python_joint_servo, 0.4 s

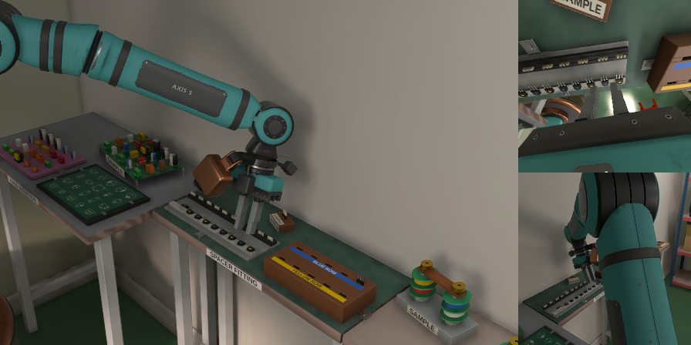R joints -11 28 87 -14 80 141, 841 103 51, -20 -28 -94, 81 -58 0, 22. Base. Camera 959 -1019 764, -7 88 -46, 100 8 1
arm.servo_j([-0.199, 0.493, 1.511, -0.245, 1.399, 2.467])
arm.gripper.move(0.022)
base.move(0.000, 0.000, 0.000)

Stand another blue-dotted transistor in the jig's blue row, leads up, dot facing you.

arm.servo_j([-0.197, 0.494, 1.511, -0.244, 1.398, 2.466])
